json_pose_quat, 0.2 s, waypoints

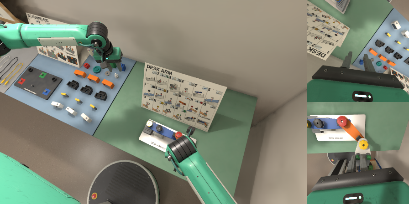R 382 -316 210, 0 0 -100, 15 -99 0, 13. L 624 115 321, 0 0 -100, -39 92 0, 37. Base. Camera 290 -330 968, 34 27 -90, 43 -90 -11
{"right": {"position": [0.382, -0.316, 0.210], "rotation": [0.000, -0.997, -0.075, 0.001], "gripper": 0.013}, "left": {"position": [0.624, 0.115, 0.321], "rotation": [0.001, 0.197, -0.980, 0.001], "gripper": 0.037}, "base": [0.000, 0.000, 0.000]}

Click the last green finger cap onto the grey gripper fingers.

{"right": {"position": [0.379, -0.315, 0.211], "rotation": [0.001, -0.997, -0.075, -0.002], "gripper": 0.000}, "left": {"rotation": [0.001, 0.196, -0.981, 0.001]}, "base": [0.000, 0.000, -0.001]}
